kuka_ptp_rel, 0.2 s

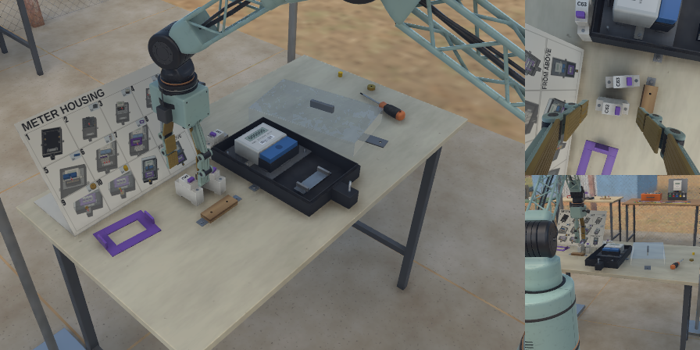R joints -16 57 69 0 54 -76, 971 262 99, 0 0 -100, -100 -3 0, 102. Torso joints 158. Camera 82 963 966, 52 -58 -62, -74 -67 0

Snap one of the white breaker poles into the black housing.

PTP_REL {A1 -0.02, A2 0.84, A3 0.18, A4 0.00, A5 -1.03, A6 0.03}
